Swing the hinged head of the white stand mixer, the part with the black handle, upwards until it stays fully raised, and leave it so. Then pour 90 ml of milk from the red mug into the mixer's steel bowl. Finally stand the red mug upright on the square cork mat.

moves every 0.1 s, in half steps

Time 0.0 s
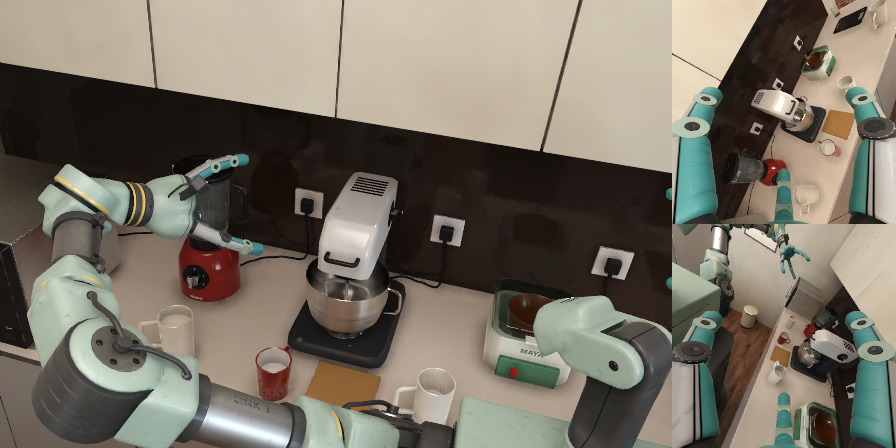C531 R619606422407530521523505597142t500418647i571541647m429541647e694655406 L462620456571538559553526420142t500582647i571459647m429459647e446609356

R503498497 L503496497t500499500i499501500m501500500
L501508502502500506500t500491500i492505500m508505500
L501524513508498514500t500488500i490506500m510506500
R500498496 L500550528515496527500t500489500i490505500m510506500
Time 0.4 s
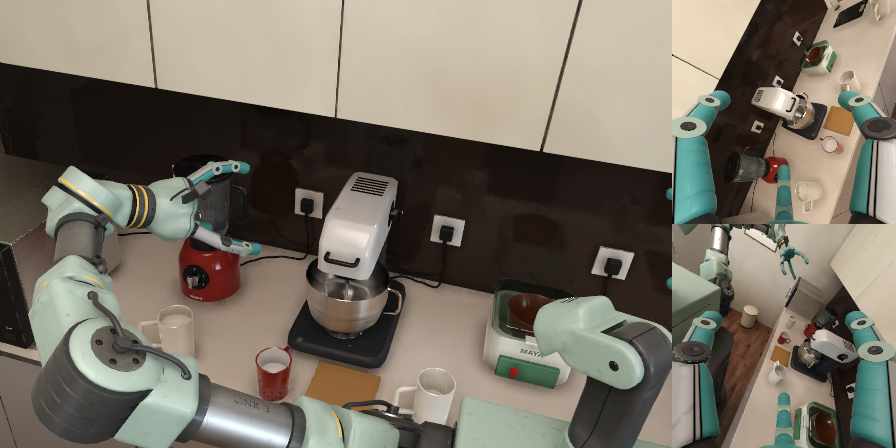C531 R620606422407530520523505597142t500418647i571541647m429541647e694655406 L462623457569539561552531420128t500572647i562464647m438464647e446609356

L501572542521494537500t500492500i491505500m509505500
L502592555524494546500t500494500i490505500m510505500
L505604562527496554500t500495500i490506500m510505500
L508610564529498559500t500495500i491506500m509506500e481522522
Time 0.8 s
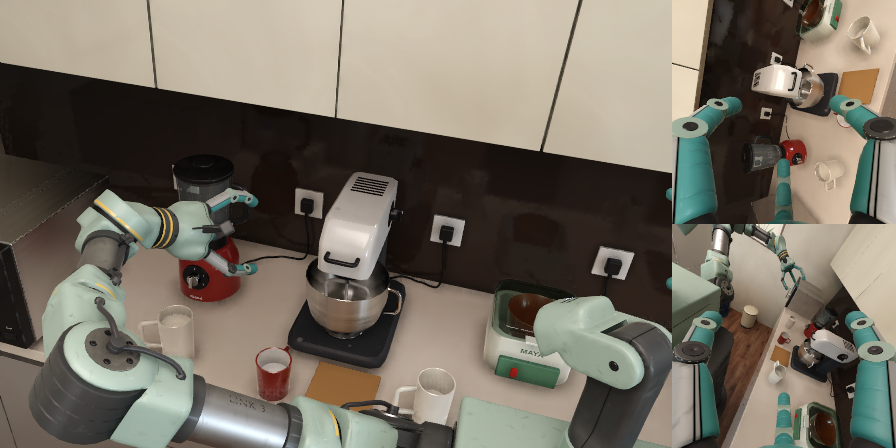C531 R619606422407530521523505597142t500418647i571541647m429541647e694655406 L462639468555547569542555428105t500564647i551470647m449470647e444611358

L511608562532500561500t500493500i490506500m509506500
L518602557532504561500t500492500i490506500m510506500
L521596554532506561500t500492500i490506500m510506500
L526592550534508560500t500492500i490506500m510506500
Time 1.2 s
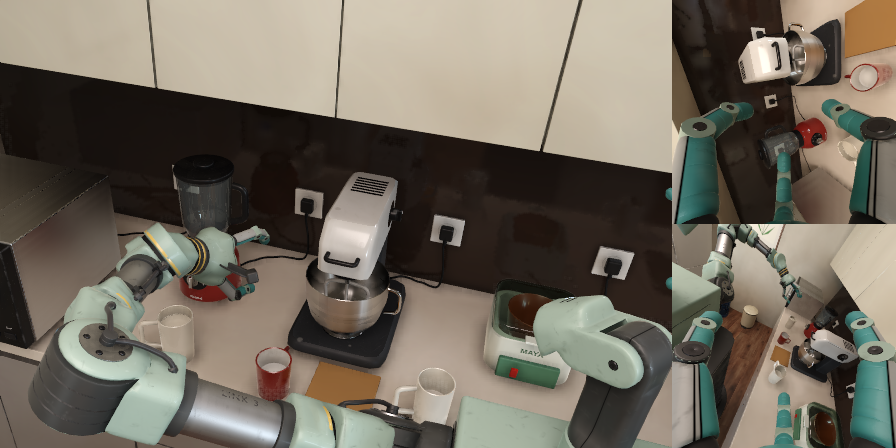C531 R619606422407530521523505597142t500418647i571541647m429541647e694655406 L464658479539550577516579440081t500555647i540477647m460477647e441615363

L531588546534510560500t500492500i490505500m510506500
R503498497 L536580544535512557500t500492500i495502500m505502500
L539574541537512556500t500489500i496502500m504502500
L545570538540514553500t500488500
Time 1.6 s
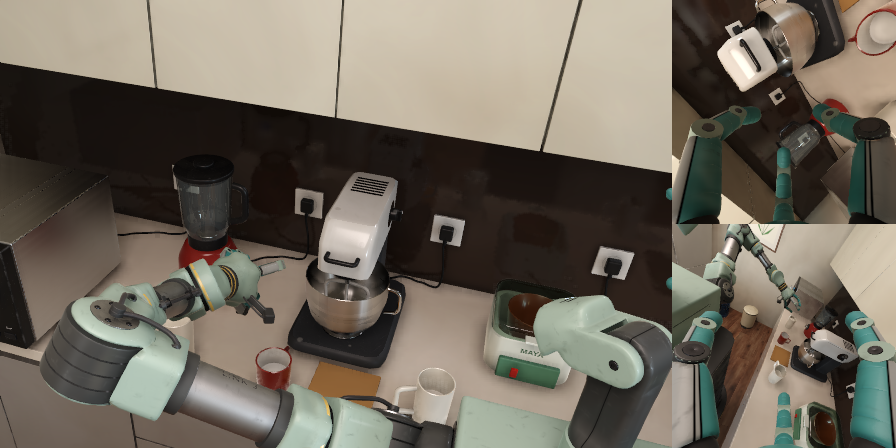C531 R619606422407530521523505597142t500418647i571541647m429541647e694655406 L470672487529545585482589459063t500543647i533481647m467481647e439616373

L548564535542514552500t500496499i492505498m508505498e504502599
L553558531544514552500t500486496i479512492m521512492e503514606
L557554530545514549500t500495499i495503499m505503499e498536606
L559550524547512548500t500499501i507496502m494496502
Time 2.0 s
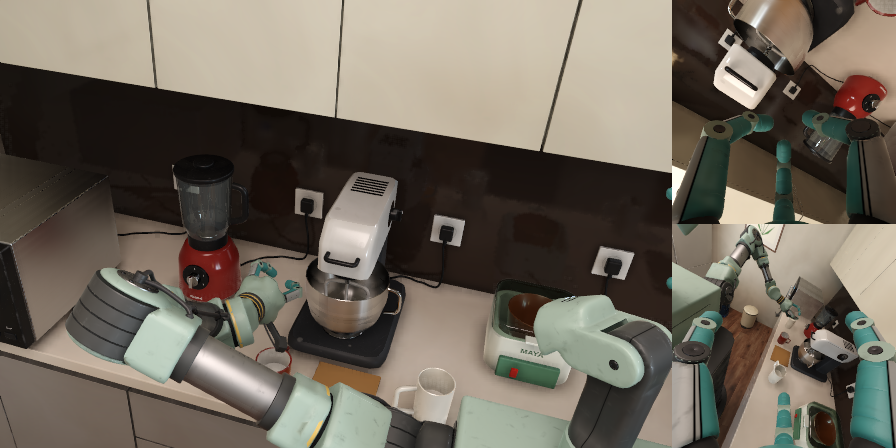C531 R620606422407530521523505597142t500418647i571541647m429541647e694655406 L479683494525530592453587485037t500532645i521488644m479488644e439618390

L560546522550510545500i512493504m488493504
L564540516552508544500
L566534511555508541500
L567530506556506538500
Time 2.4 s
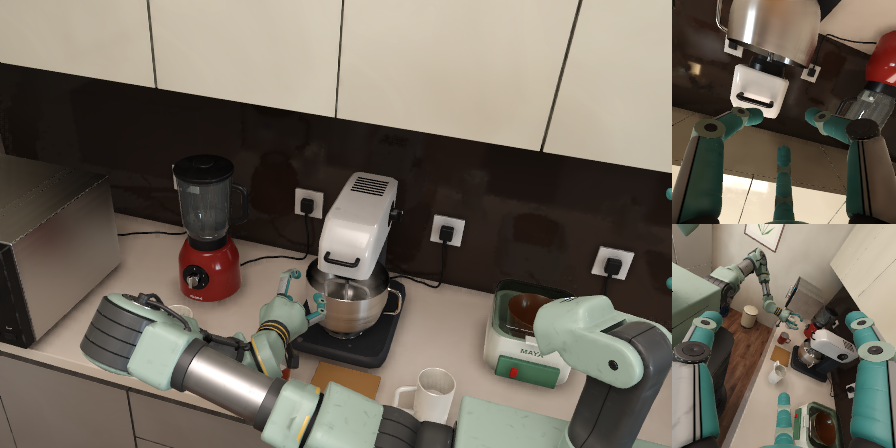C531 R619606422407530521523505597142t500418647i571541647m429541647e694655406 L490690497526508596431572513055t500536647i530482647m469482647e435637403

L569526501559502535500
L566516515555500530500
L564506537545498523500
L551496555529498514500
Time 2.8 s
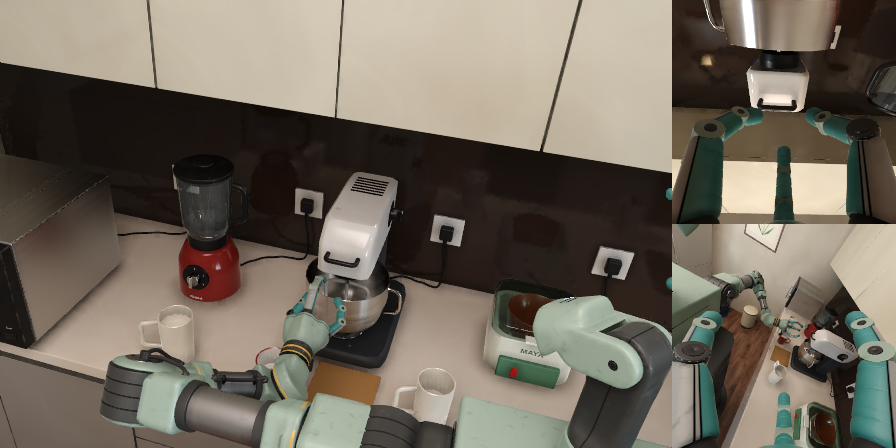C531 R619606422407530521523505597142t500418647i571541647m429541647e694655406 L501692502527482595421552532055t500536647i531482647m469482647e434668408

L538490558516500507500
L523488543
hold
hold
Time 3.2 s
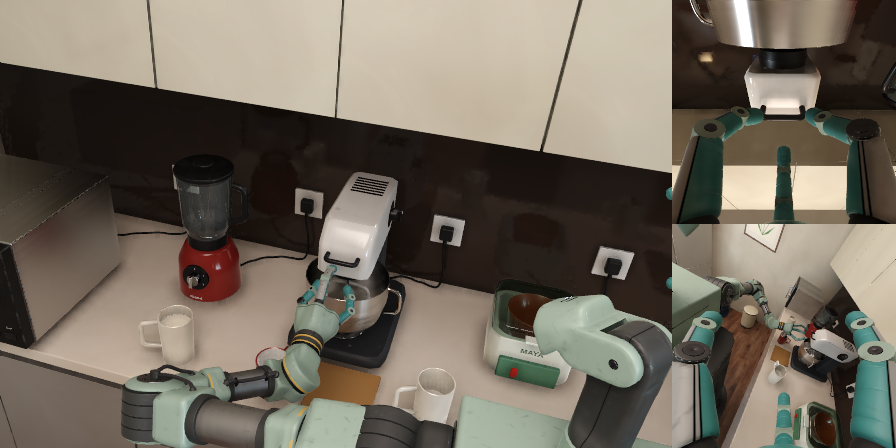C531 R620606422407530520523505597142t500418647i571541647m429541647e694655406 L505691509527479594420549534055t500536647i531482647m469482647e438680411

L501496497
hold
hold
hold
hold
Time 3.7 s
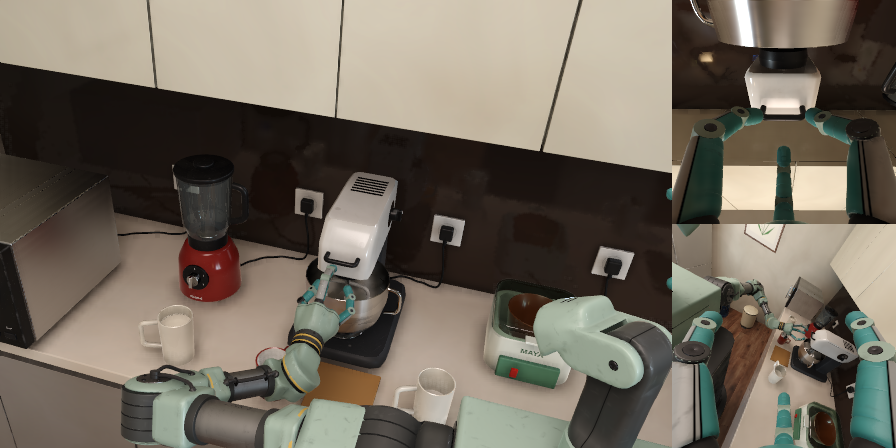C531 R619606421407530521523505597142t500418647i571541647m429541647e694655406 L505691509527479594420549534055t500536647i531482647m469482647e438680411

L500496496
hold
hold
L500496496
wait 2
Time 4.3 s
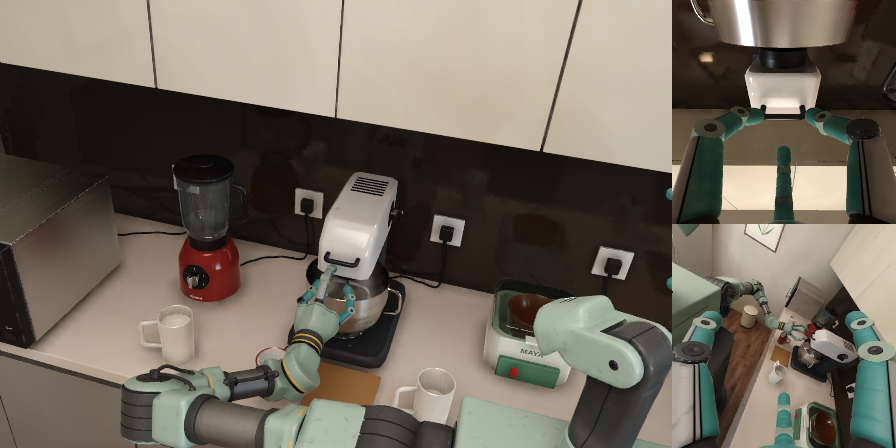C531 R619606422407530521523505597142t500418647i571541647m429541647e694655406 L505691509527479594420549534055t500536647i531482647m469482647e438680411

L504494505t500495500i496503500m504503500
L507490517t500488500i490506500m511506500
L512484530t500488500i489506500m511506500
L513482538t500496498i494503498m505503498
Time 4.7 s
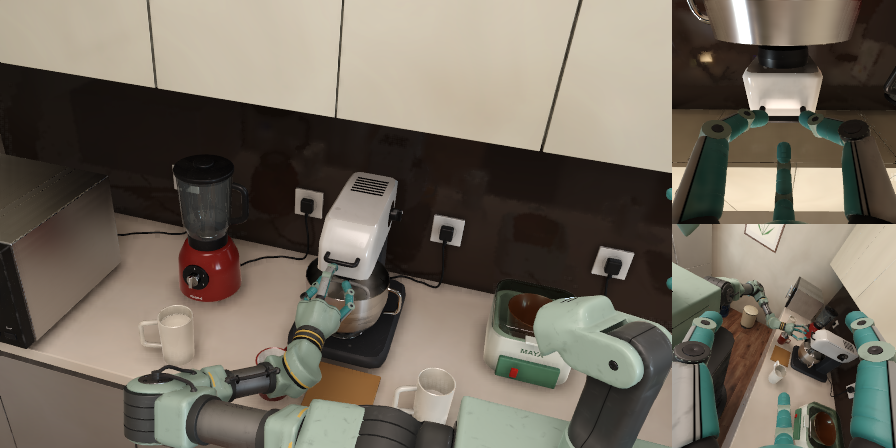C531 R619606422407530520523505597142t500418647i571541647m429541647e694655406 L506690512527479594420549534037t500526647i523487647m477486647e439682412

L514482542t500485494i481511491m519511491
L514482542t500495499i494503498m506504498
L513484534t500485495i484510492m517510492
L510484526t500505503i507496504m493496504
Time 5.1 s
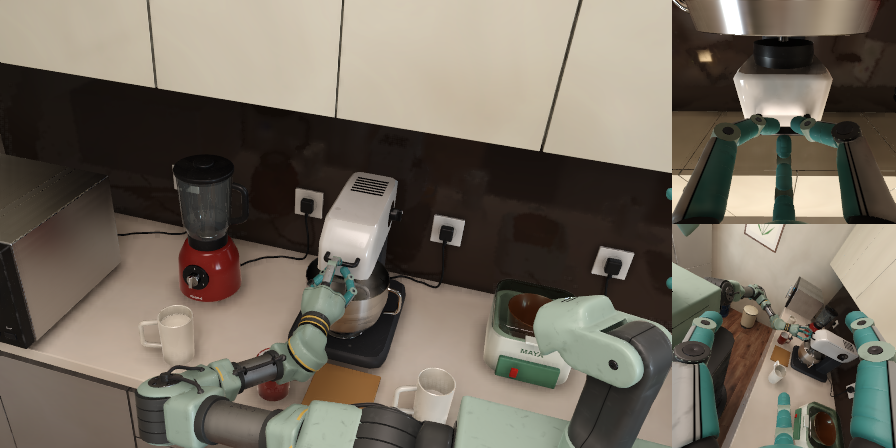C531 R620606422407530520523505597142t500418647i571541647m429541647e694655406 L508687519527479594420549534013t500516644i512494642m488493642e442686416

L507480517498500501500t500506503i508495505m492495505
L507466517t500509504i510492506m490494506
L506450515496500501500i507493504m495497503
L507434512494500502500t500503501m499500500
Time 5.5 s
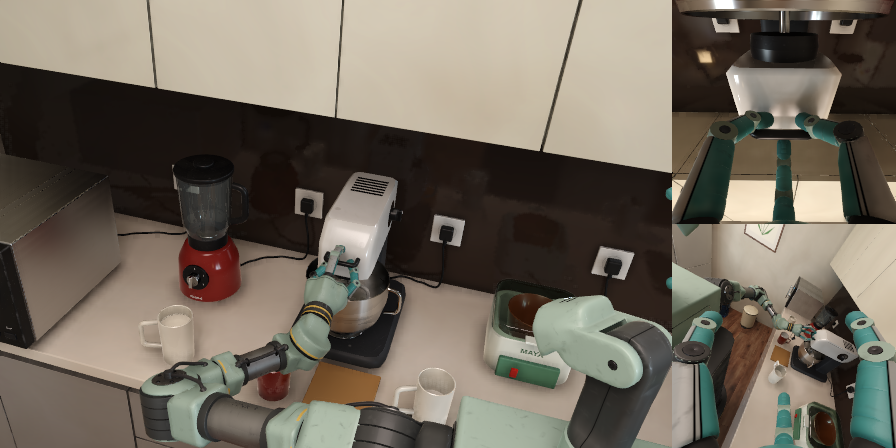C531 R619606422407530521523505597142t500418647i571541647m429541647e694655406 L510684522528481594420550533031t500524647i521489647m480488647e443686418

L506410515495498504500
L508394525495498504500t500500501i501496501m501501499
L509390535495498504500
L511392541495500504500t500499500
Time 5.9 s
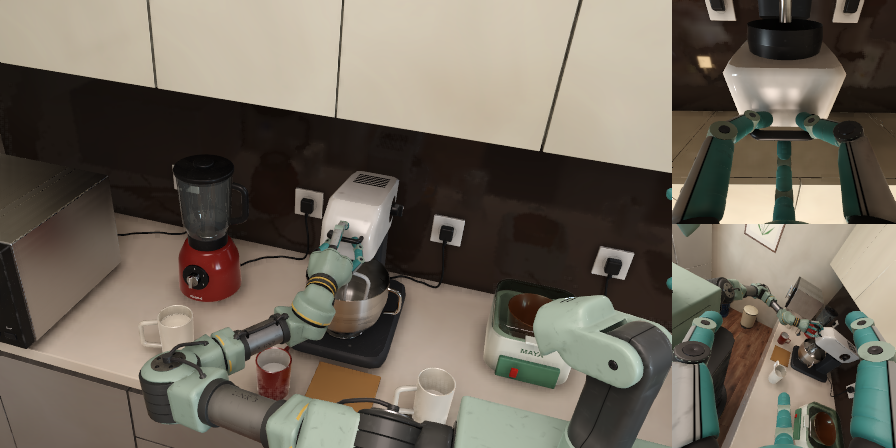C531 R619606421407530521523505597142t500418647i571541647m429541647e694655406 L511672526527485595419550531031t500524647i521489647m481489647e443679422

L514394548493500505500t500499500i500497500
L516396552493500505500
L518400557493500505500i499497500e537454563
L518404564493500503500t500501500i499497500e542458563
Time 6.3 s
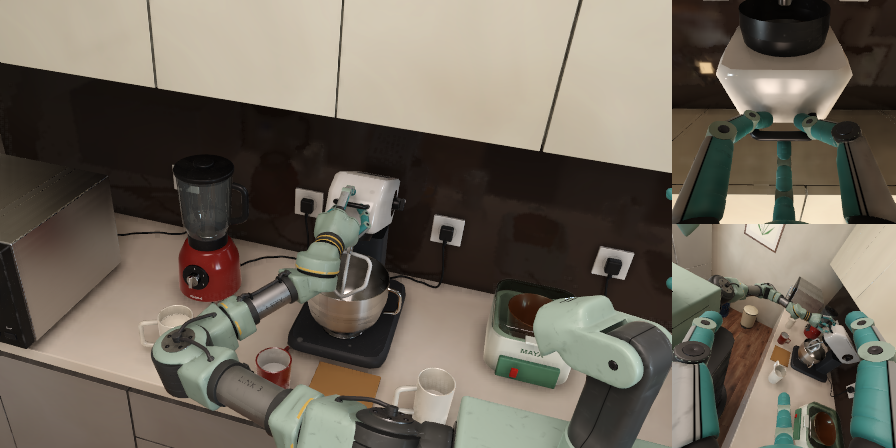C531 R619606422407530521523505597142t500418647i571541647m429541647e694655406 L513654535528491596418550528029t500521647i521489647m481489646e448673430

L520408567493500503500e550452568
L520414569493500503500i498497500
L522422567493500503500
L519432561494498502500i498496501
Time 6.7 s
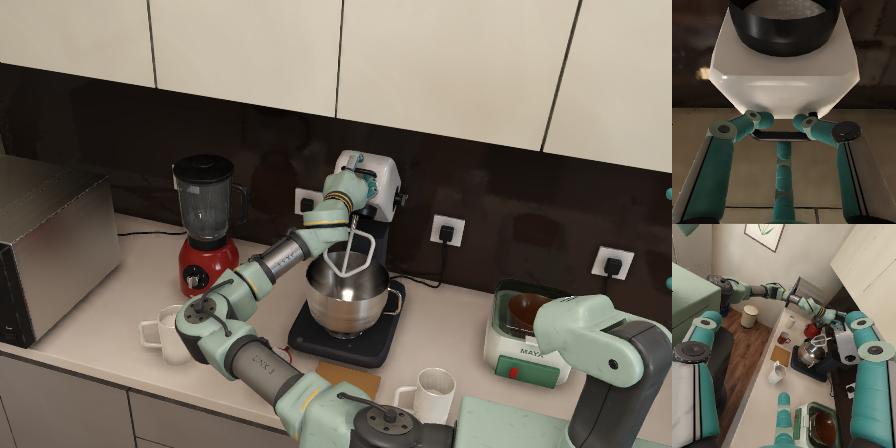C531 R620606422407530521523505597142t500418647i571541647m429541647e694655406 L516642546528496596418550526028t500521646i520490646m481489646e456665441

L517446549496498501500t500503501
L513458538496500501500
L511468528i498494500
L508474521498500501500i498493500
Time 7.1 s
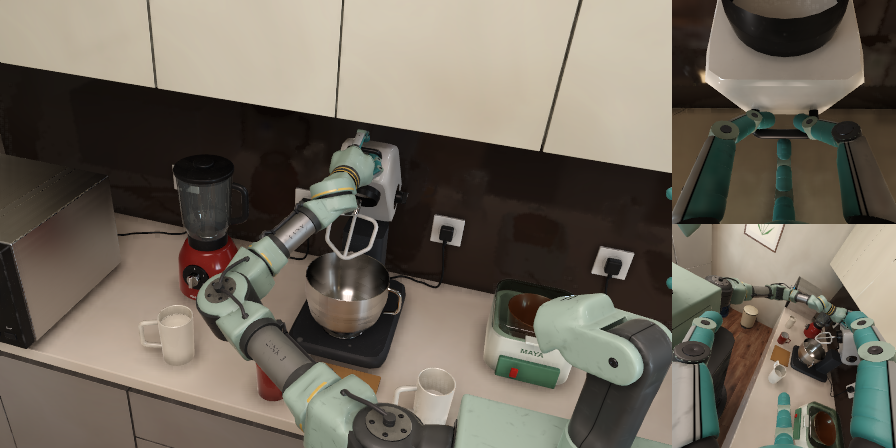C531 R620606422407530521523505597142t500418647i571541647m429541647e694655406 L519634556528500596417550525027t500521647i519491647m481489646e462659447

Lt500503500
hold
Li498492501
L501488502t500503501i498491501
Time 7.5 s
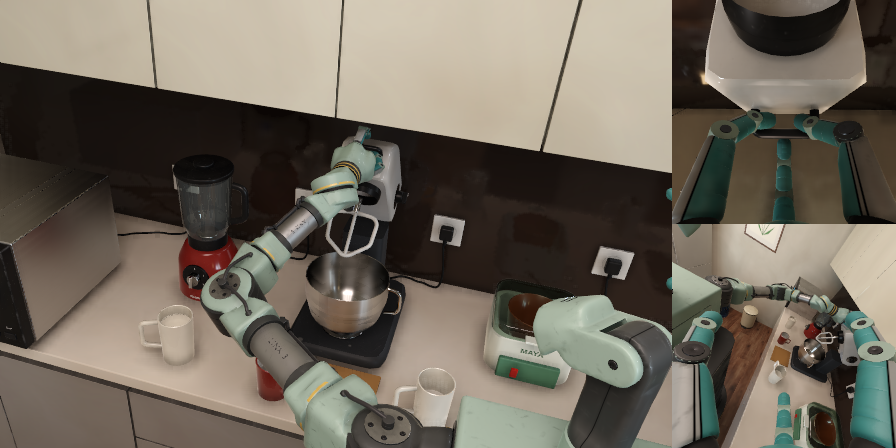C531 R619606421407530520523505597142t500418647i571541647m429541647e694655406 L520633557528501596417550524027t500522646i519492646m481489646e463658448

Li498490501
hold
L500490500t500514501i507484501m492495500
L499492498t500525501i517478501m485491500
L499496496t500538499i528471499m479488500
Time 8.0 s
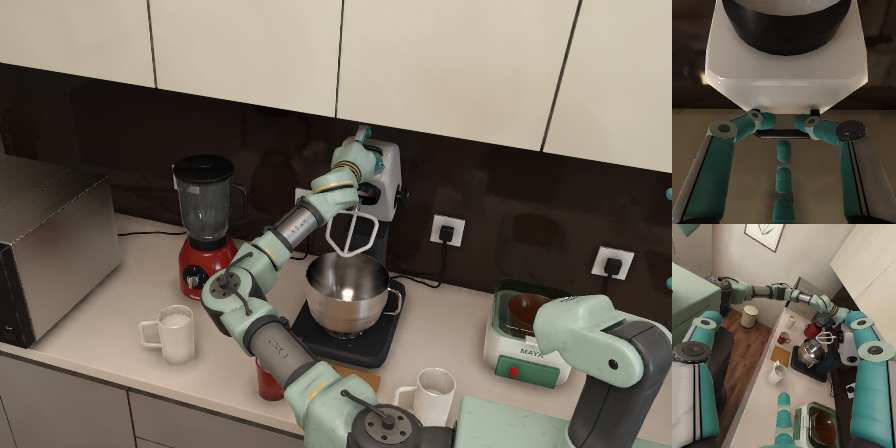C531 R620606422407530521523505597142t500418647i571541647m429541647e694655406 L520633557528501596417550524032t500523644i519493644m475485647e464658448

L498500494t500551498i541463498m477486500
L490504487t500562495i552456494m476486500
L481508469t500562495i556448491
L471514441t500563494i559443489
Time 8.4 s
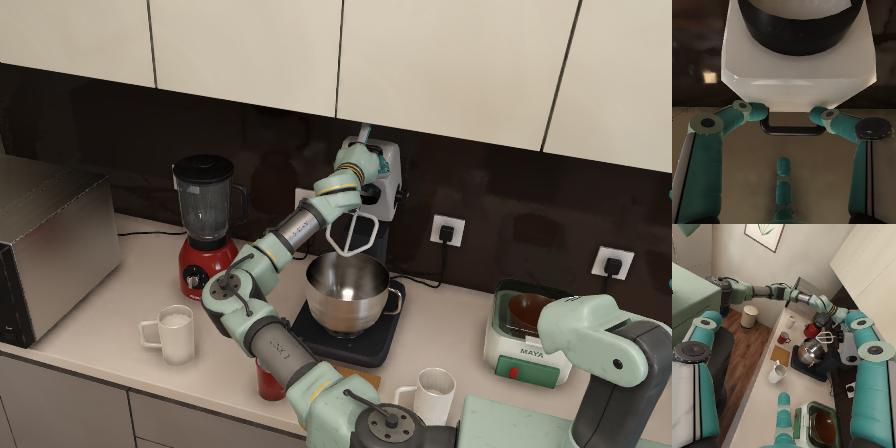C531 R621606421407530521523505597142t500418647i571541647m429541647e694655406 L520632555529499596417550525106t500563645i551470646m448470647e462659447

L466520419t500523495i521482494
L465526393498500501500t500485506i489513507
L462532375497502503500t500475508i482520510
L460552374492504512500t500480506i484516507
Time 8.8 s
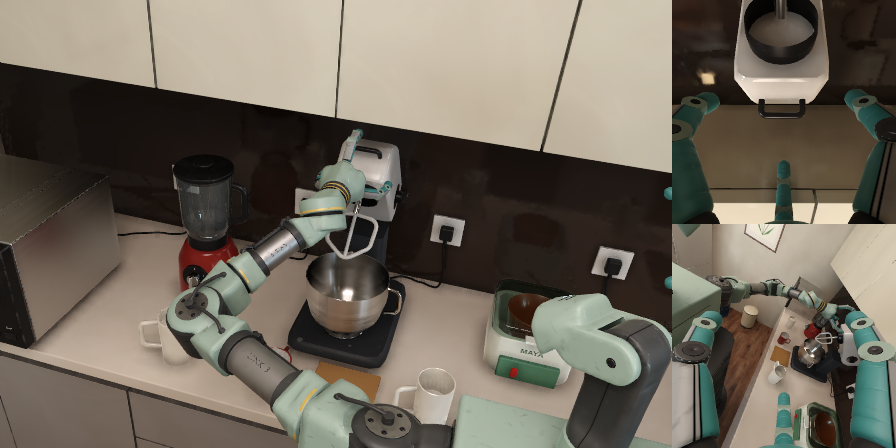C531 R619606422407530520523505597142t500418647i571541647m429541647e694655406 L514636542528500596417550524134t500579643i568455642m445468647e450661435

L453574385483510524500
L449596406473514536500
L446610427465518543500
L445618442462520547500t500499500i499501500
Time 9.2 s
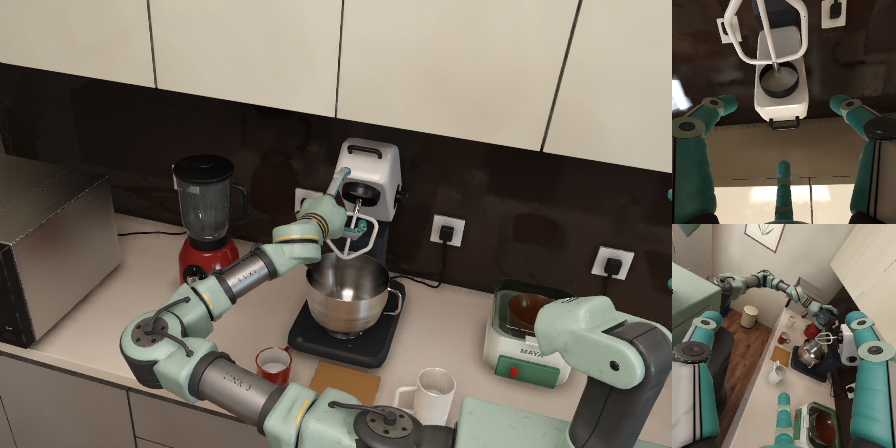C531 R620606421407530521523505597142t500418647i571541647m429541647e694655406 L505653522532518593410537524114t500565647i556467646m444468647e438659418

L447618447461520549500
L447618447461520549500
L449616447461520549500
L449616445461520549500
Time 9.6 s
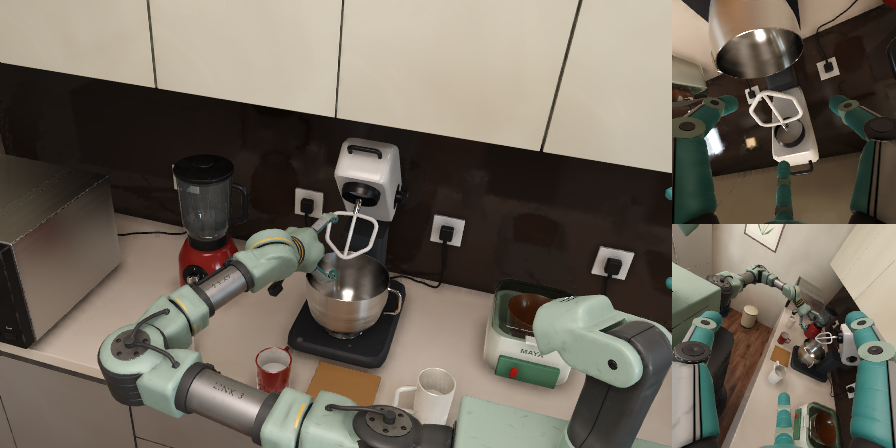C531 R619606422407530520523505597142t500418647i571541647m429541647e694655406 L495675513533548581405516528113t500564647i556468646m444468647e435657409

L449616447461520549500
L449618447461522549500
L450618449461522549500
L450618449462520551500
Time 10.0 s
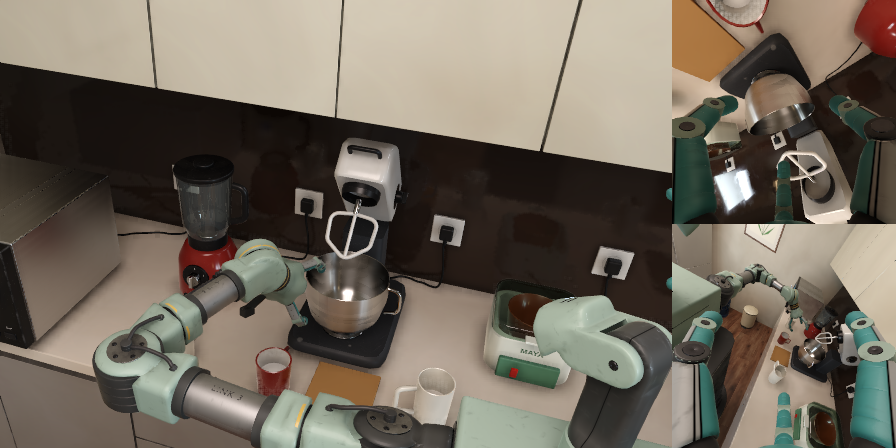C531 R619606422407530520523505597142t500418647i571541647m429541647e694655406 L486696504524573564408496539113t500564647i556468646m444468647e434657407

L451616450464520551500
L457610455466516545500
L466600462471514537500
L476586471480510525500
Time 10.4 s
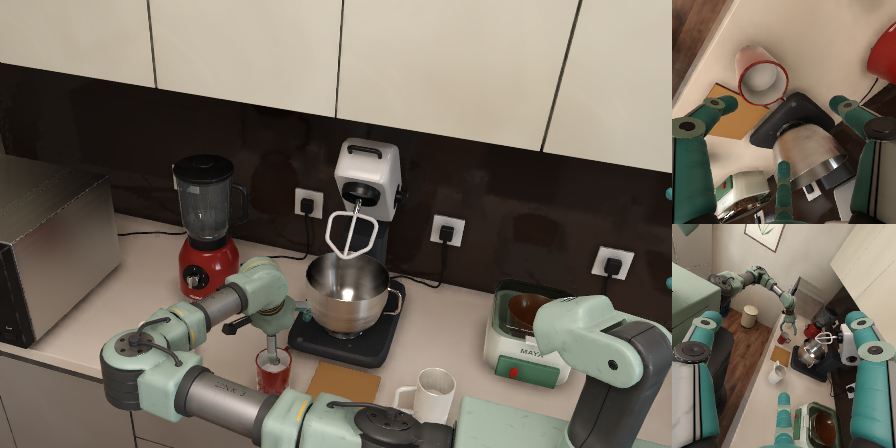C531 R619606422407530521523505597142t500418647i571541647m429541647e694655406 L478717496507589545416481551113t500564647i556468646m444468647e435659410

L485566482489506515500
L494544490
L500522494
hold
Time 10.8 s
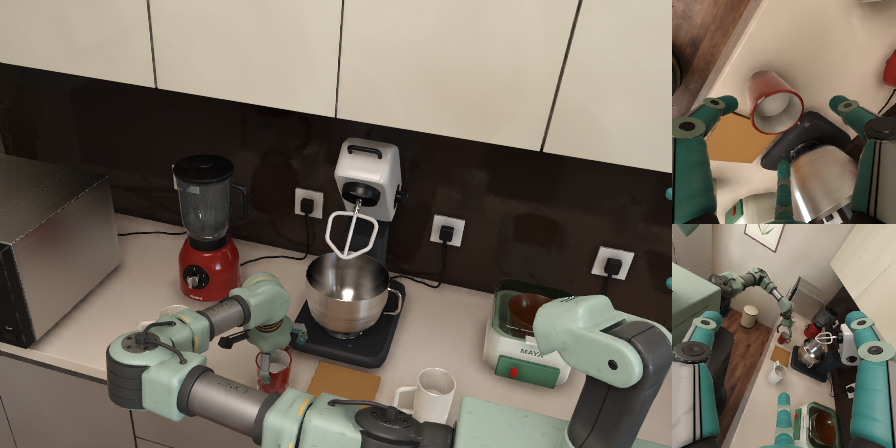C531 R619606422407530521523505597142t500418647i571541647m429541647e694655406 L475727493503591541419478554113t500564647i556468646m444468647e435661411

hold
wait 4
L502496499
hold
hold
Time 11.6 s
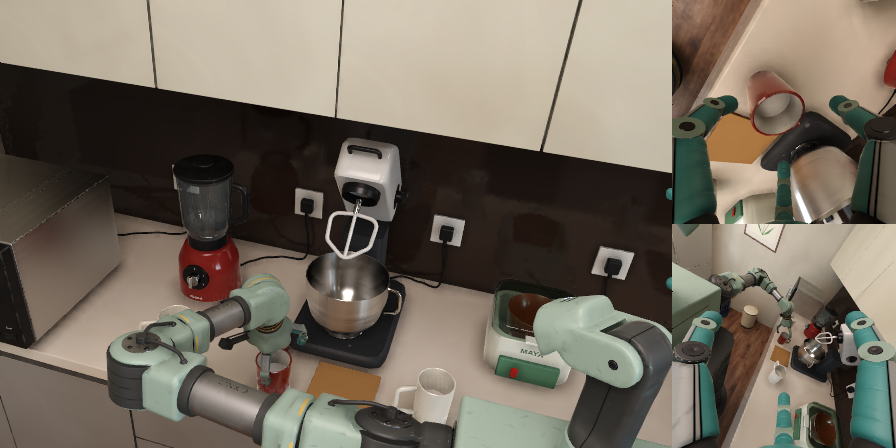C531 R619606422407530521523505597142t500418647i571541647m429541647e694655406 L475727494503591541419478554113t500564647i556468646m444468647e435661411

hold
L502508499t500497500i496503500m503502500
L504522499t500496500i495503500m504502500
L504540500i495503500m504502500
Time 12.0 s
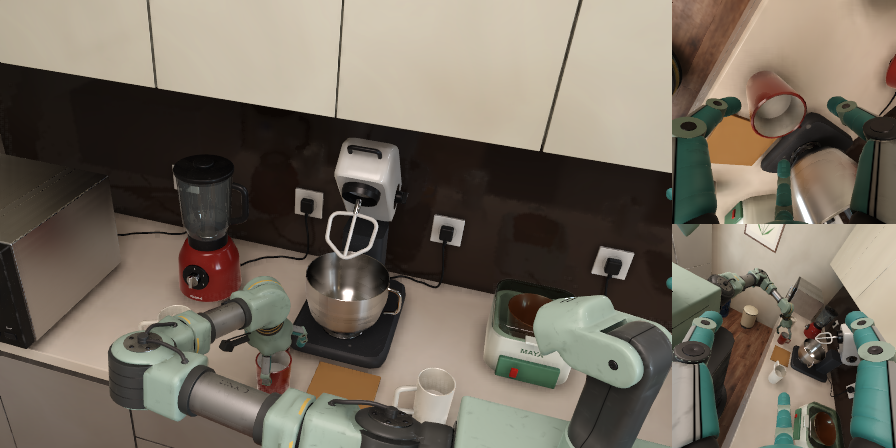C531 R619606422407530521523505597142t500418647i571541647m429541647e694655406 L476729494503591541419478554106t500561647i552470646m447469647e436662412

L503550503t500497500i495503500m504502500
L504556505i495503500m504502500
L506556504t500498500i495503500m504503500
L506548504t500497500i495503500m504503500e511514524
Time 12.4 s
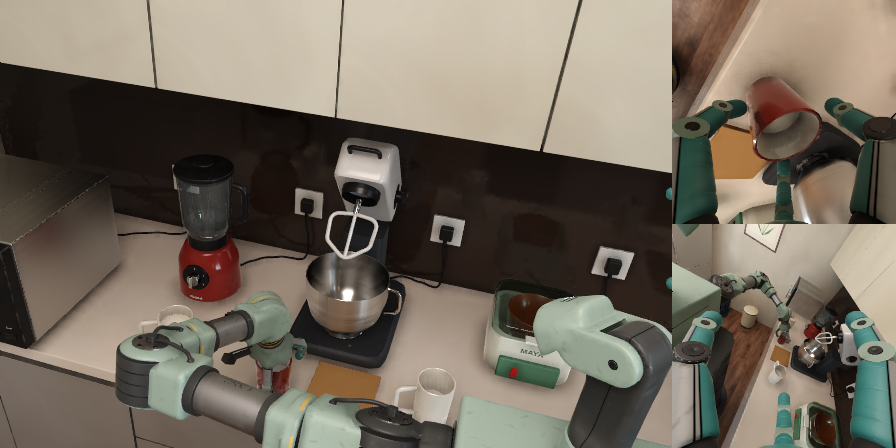C531 R619606422407530520523505597142t500418647i571541647m429541647e694655406 L476739495503591541419478554097t500559647i547473646m451472647e437665414

L503536503t500497500i495503500m504503500
L503518501t500496500i495503500m504502500
L501508497t500496500i495503500m504502500
Lt500496500i496502500m504502500
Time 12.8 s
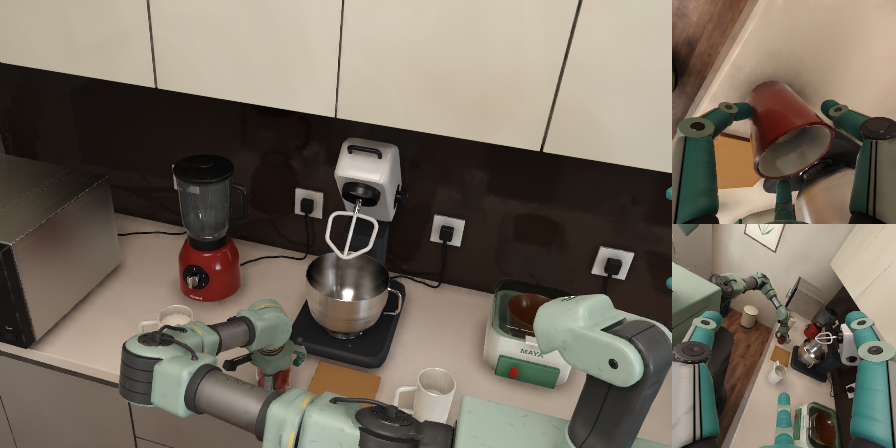C531 R619606422407530520523505597142t500418647i571541647m429541647e694655406 L476743496503591541419478554086t500554647i541476646m456475647e438665416

Lt500497500i496502500m504502500
Lt500496500i500500501m504502500
Lt500496500i501500500m504502500
Lt500495500m504503500
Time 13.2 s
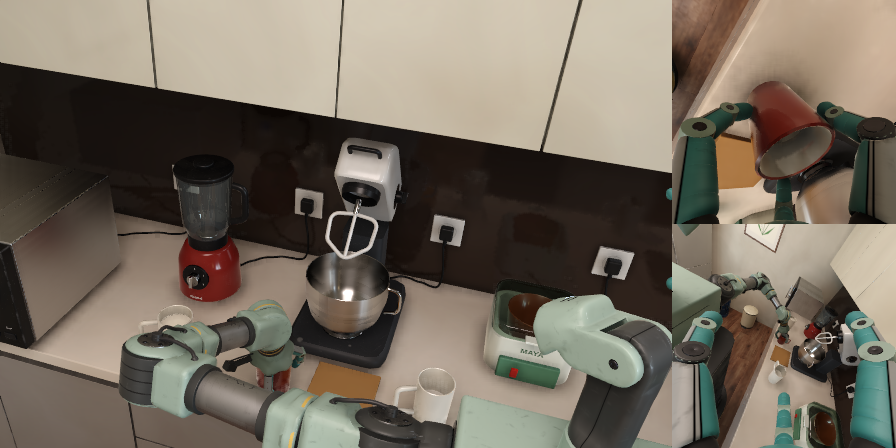C531 R619606422407530521523505597142t500418647i571541647m429541647e694655406 L476743495503591541419478554079t500550647i541476647m460477647e438666416

Lt500495500m504503500
Lt500501500m504503500
Lt500499500i499500500m501500500
Lt500485497i481510496m517510495
Lt500470492i465520488m533519486
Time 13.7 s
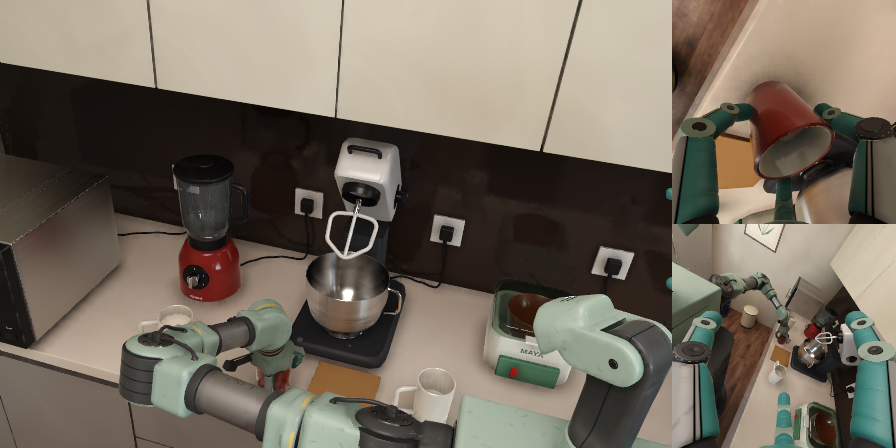C531 R619606422407530520523505597142t500418647i571541647m429541647e694655406 L477744496503591541419478554072t500545646i539477646m464479646e438666416

Lt500462487i455526478m543525476
L501494497t500467488m543525476
L502486499t500468489i456526477
L502472499501500502500i456527477
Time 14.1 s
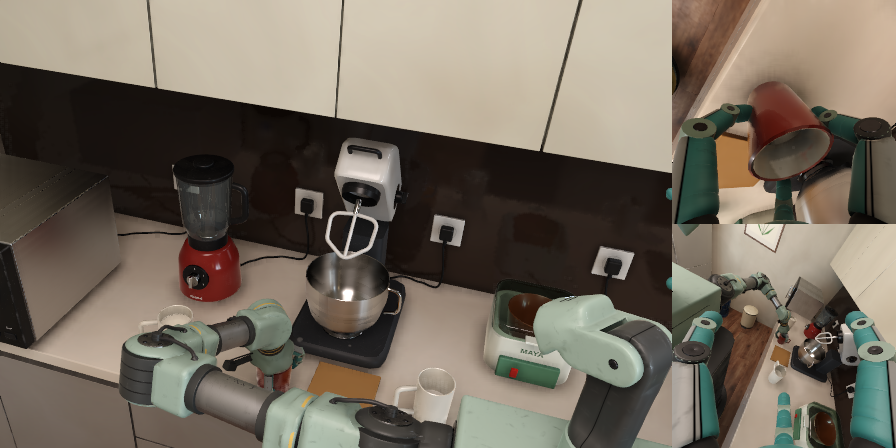C531 R619606422407530521523505597142t500418647i571541647m429541647e694655406 L477743495503592540419479554069t500541645i539477646m465480646e438665416

L502456499t500470490m542524477
L501444497
L502444495
L502454495
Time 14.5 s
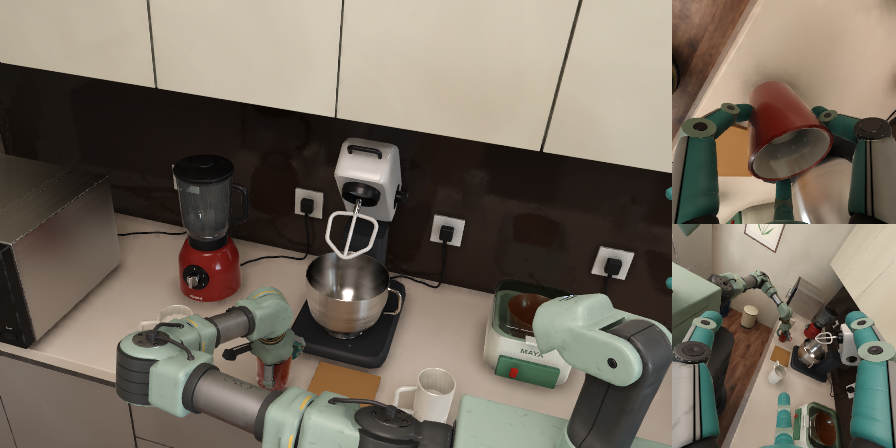C531 R619606422407530520523505597142t500418647i571541647m429541647e694655406 L477735495502591540419478554069t500541645i539477646m465479646e437664415

L503468497
hold
hold
hold
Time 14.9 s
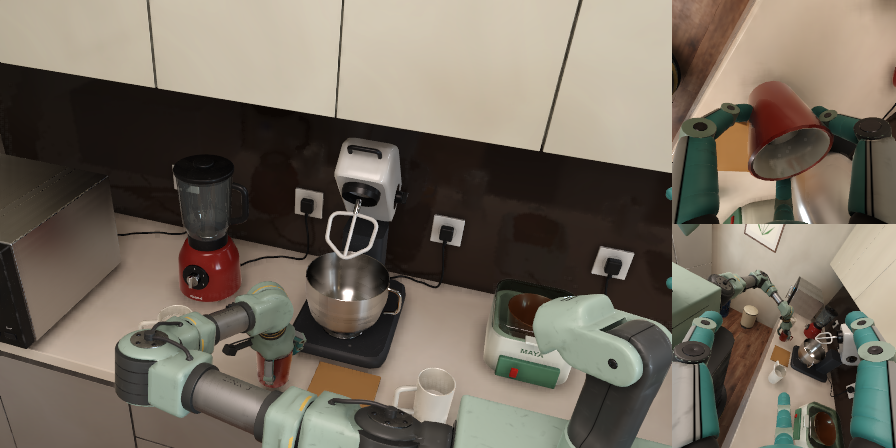C531 R619606422407530521523505597142t500418647i571541647m429541647e694655406 L477733496502591540419478554069t500541645i539477646m465479646e437663414

L501494497i455525477m542523477
hold
L507488495502498499500
L515480494501494497500
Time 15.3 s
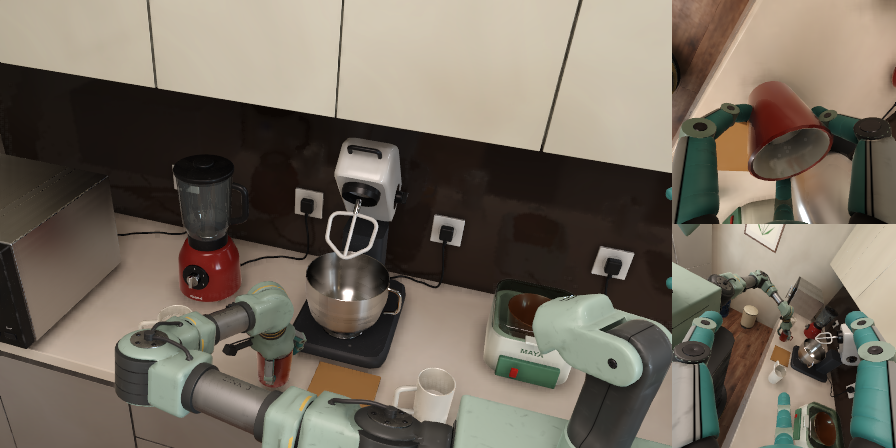C531 R619606422407530520523505597142t500418647i571541647m429541647e694655406 L477732496502591541418478553069t500541645i539477646m466479646e437663414

L529466491502488495500
L542454488504482494500
L556440485505476492500
L571426483506470489500
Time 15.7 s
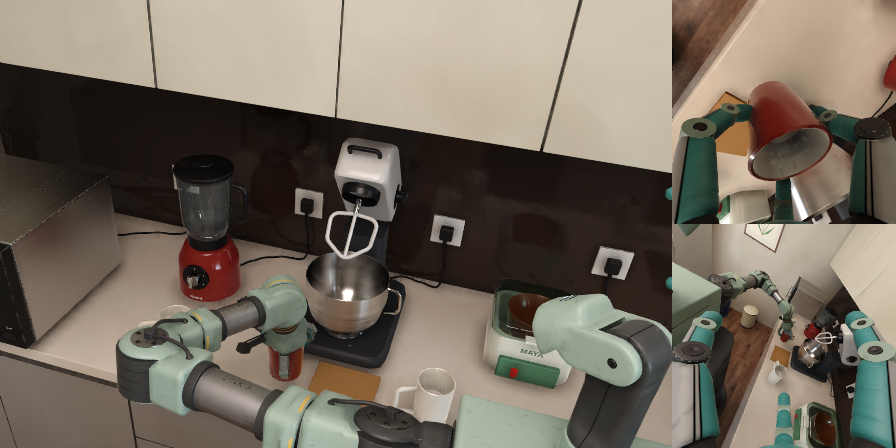C531 R619606422407530520523505597142t500418647i571541647m429541647e694655406 L484725494501590543412481543069t500541645i539477646m466479646e437662415

L583416483508466486500
L596408487509462486500
L600408491511462485500
L605408500513462484500
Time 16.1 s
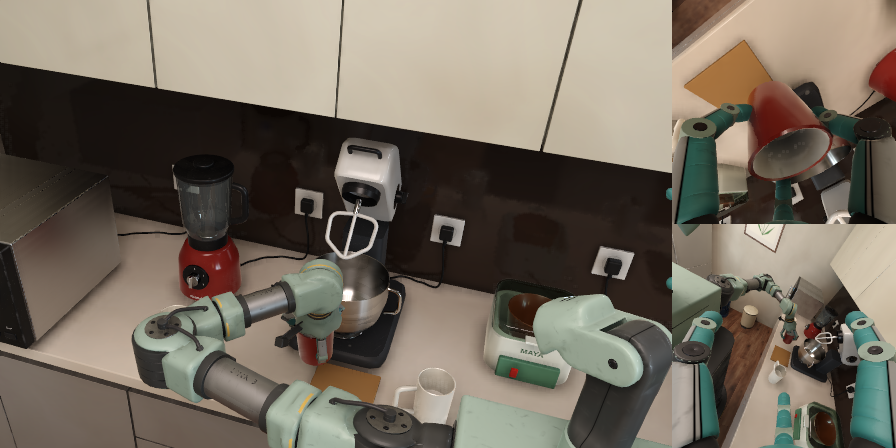C531 R619606422407530521523505597142t500418647i571541647m429541647e694655406 L500710492499588548403487522068t500541645i539477646m466479646e442663423

L605414511515466483500e560486588
L607420521517470483500
L605428532519472484500i454524476m543522476
L605436545524476484500
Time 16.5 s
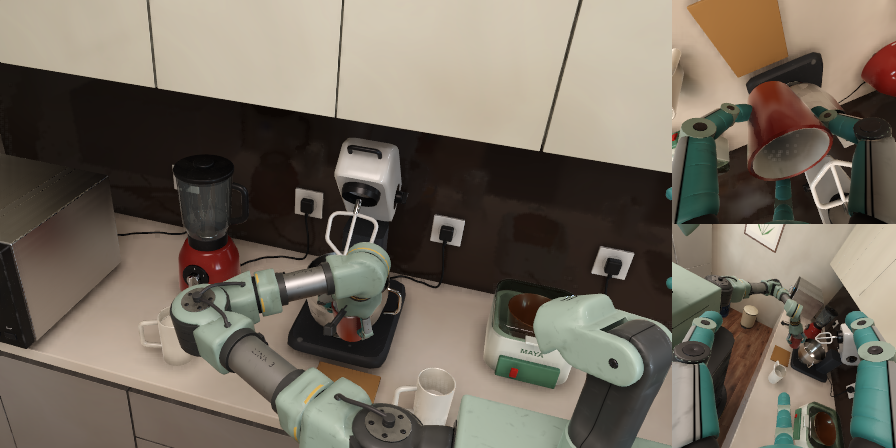C531 R619606422407530520523505597142t500418647i571541647m429541647e694655406 L518698497498583556400495503068t500541645i539477646m466479646e453660438

L603444556527478485500
L599454567529480487500
L587464576528482489500
L575472582529482491500
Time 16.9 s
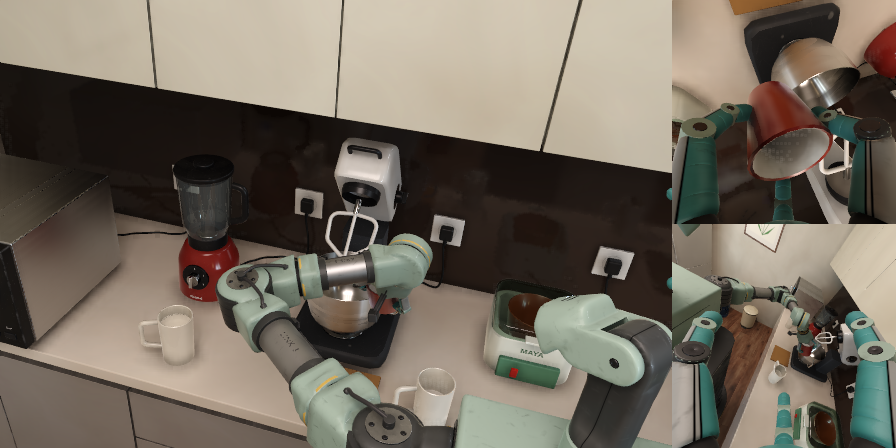C531 R620606422407530521523505597142t500418647i571541647m429541647e694655406 L535691510496573568400503491068t500541645i539477646m466479646e468659452

L559480586528480494500
L545488588526476496500
L528492583523474498500
L512496575518474497500
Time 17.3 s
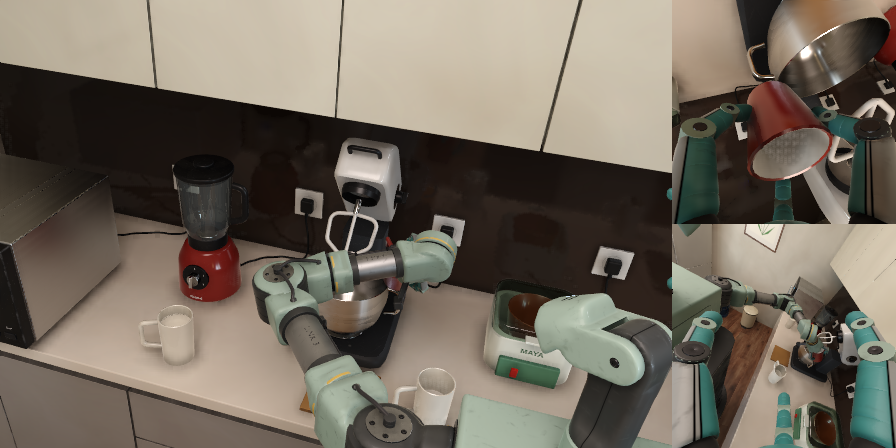C531 R620606422407530521523505597142t500418647i571541647m429541647e694655406 L542689526487563577403508477068t500541645i539477646m466479646e482661459

L497498565516474496500t500466487i454527476m543526475
L489500556514472497500
L482502548511472496500
L479502540509472496500
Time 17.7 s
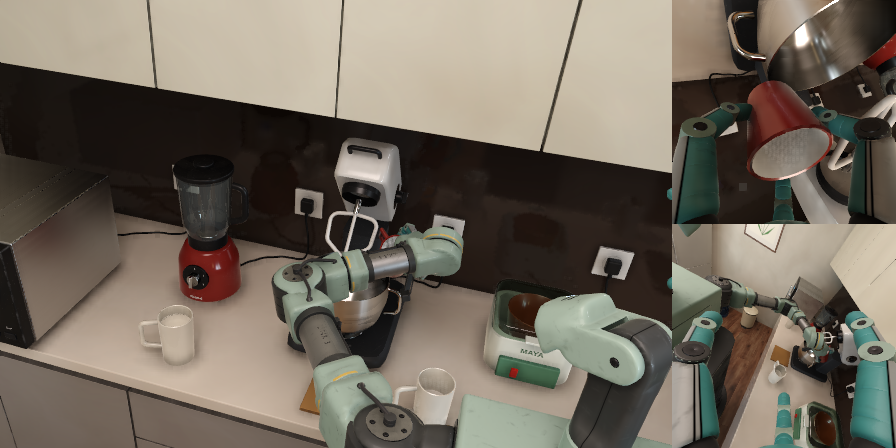C531 R620606422407530521523505597142t500418647i571541647m429541647e694655406 L541689536477558578407512464068t500541645i540477646m466479646e490664462

L476504537507472495500
L476504533507472495500
L473504530507472495500
L471504526509474495500
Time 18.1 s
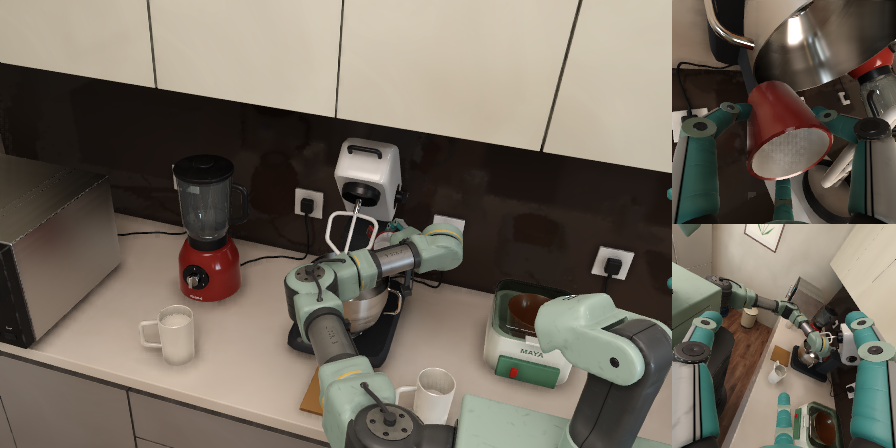C531 R620606422407530521523505597142t500418647i571541647m429541647e694655406 L535691543464556575416516448068t500541645i540477646m466479646e495665464

L471506524509474495500
L470506522509476495500
L470508522507476495500
L469508520507476497500
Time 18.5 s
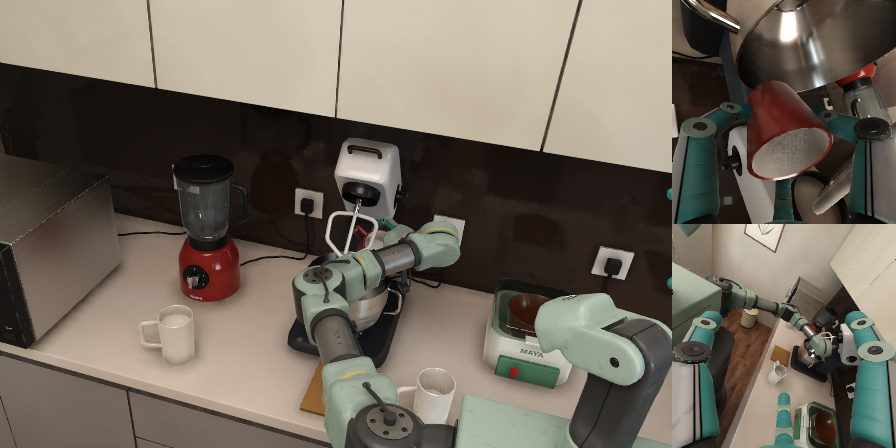C531 R620606422407530521523505597142t500418647i571541647m429541647e694655406 L530693548455554571426521437068t500541645i540477646m466479646e498666465

L472508517507476497500
L475506514507480497500
L484502508506486498500
hold
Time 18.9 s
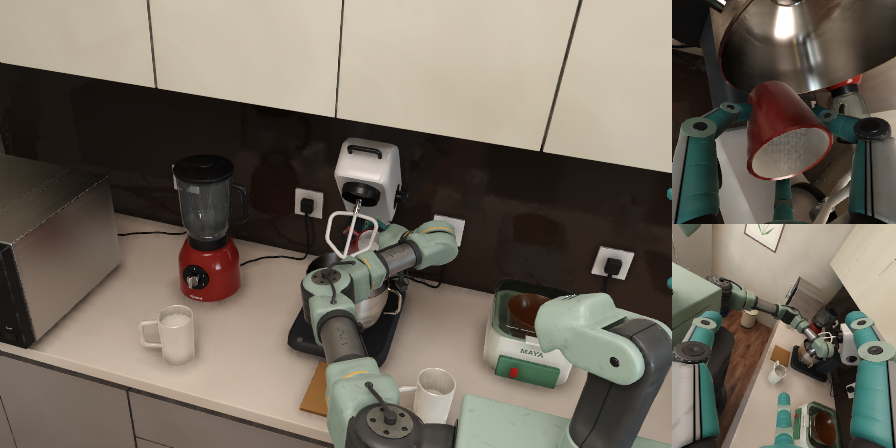C531 R620606422407530521523505597142t500418647i571541647m429541647e694655406 L526695551448552568433524430068t500541645i540477646m467479646e502668466

L497494497
L498494494502500499500
hold
hold
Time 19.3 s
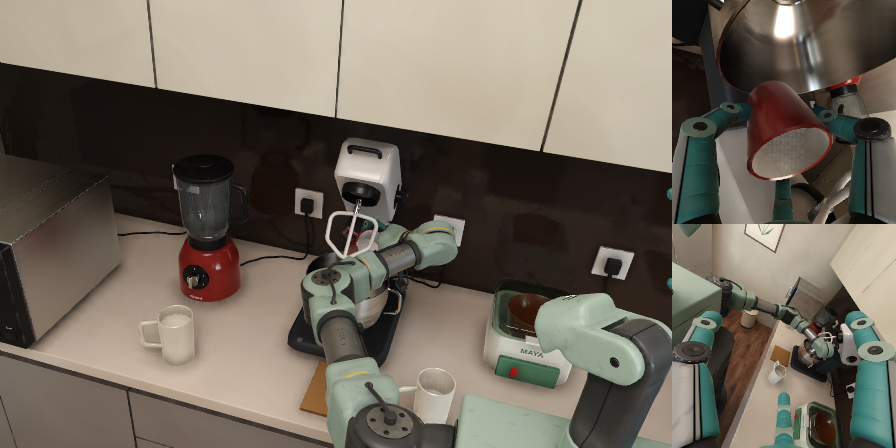C531 R620606422407530521523505597142t500418647i571541647m429541647e694655406 L526695551448552568434525429068t500541645i540477646m467479646e502668466

hold
hold
hold
hold
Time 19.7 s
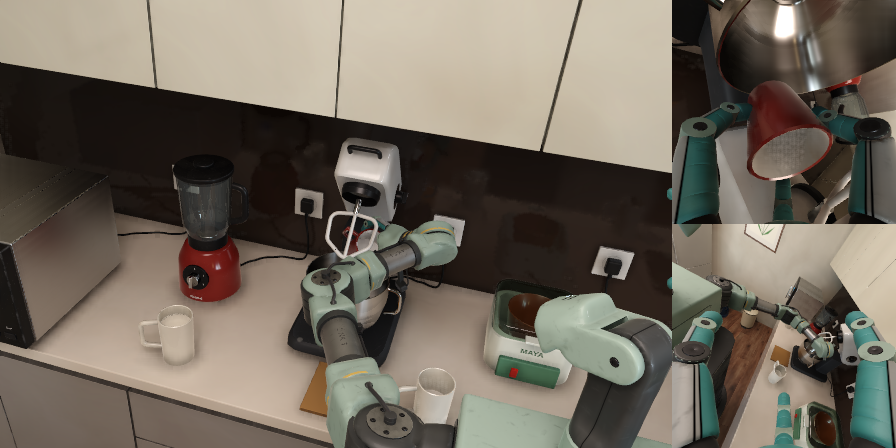C531 R620606422407530520523505597142t500418647i571541647m429541647e694655406 L526695551448552568434525430068t500541645i540477646m467479646e502668466

hold
hold
hold
hold
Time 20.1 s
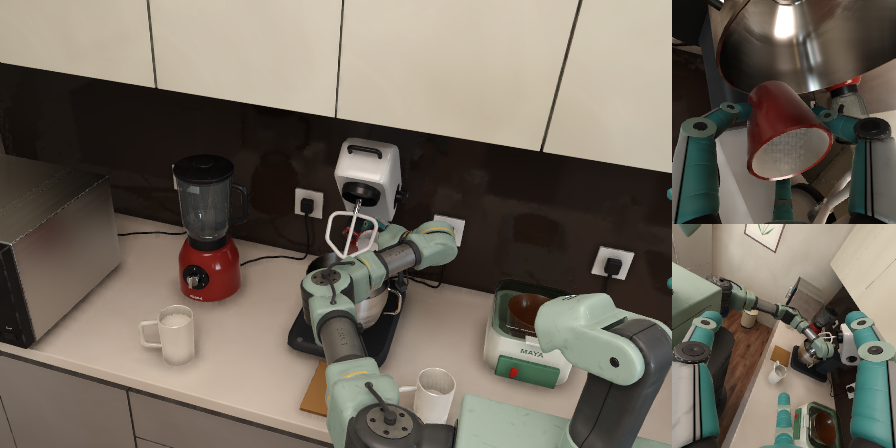C531 R620606422407530520523505597142t500418647i571541647m429541647e694655406 L526695551448552568434525430068t500541645i540477646m467479646e502668466

L500496496508500503500
L500498494513500506500
L500500494517500506500
L500500494517500506500
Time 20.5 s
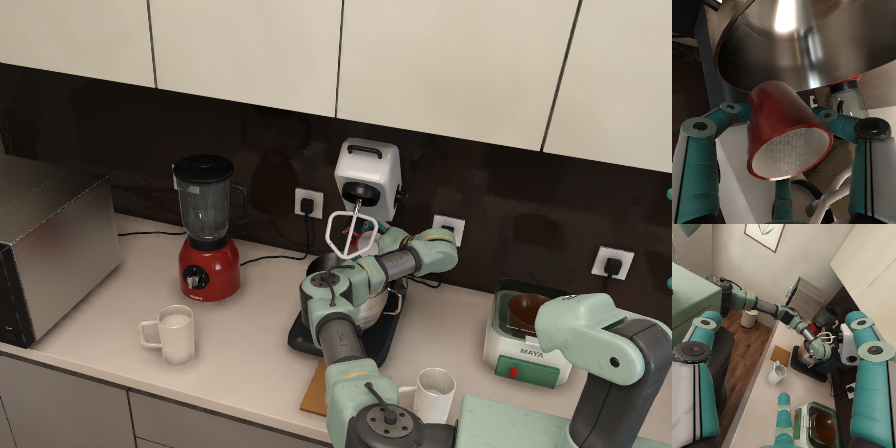C531 R620606422407530520523505597142t500418647i571541647m429541647e694655406 L526695551447547571433528431068t500541645i540478646m467479646e501669465

L502500493517500506500
L502498493519502505500
L502498493519500505500
L501498491517500506500e502506499
